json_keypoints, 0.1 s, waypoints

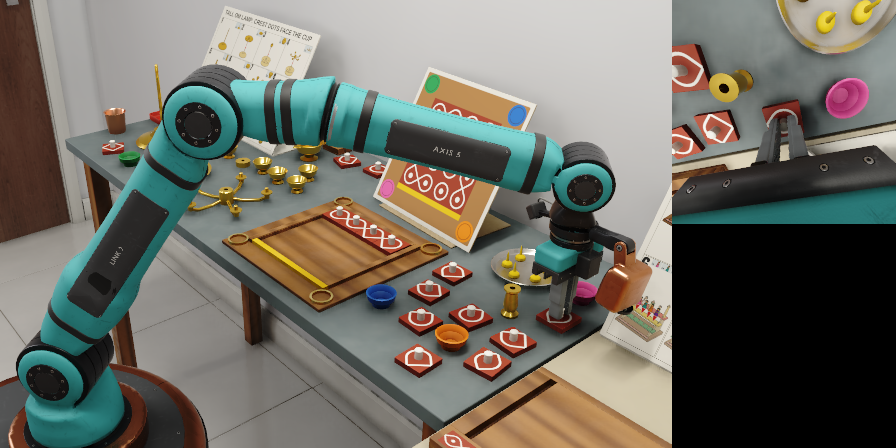R 724 -561 30, 0 0 -100, 99 14 0, 11. Camera -83 -1249 703, 45 76 -46, 86 -51 0
{"arm": {"points": [723.9, -561.8, 149.5, 708.4, -563.6, 29.5, 739.4, -559.2, 29.6]}}

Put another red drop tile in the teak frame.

{"arm": {"points": [722.8, -560.6, 172.3, 713.2, -562.1, 52.3, 733.3, -559.2, 52.4]}}
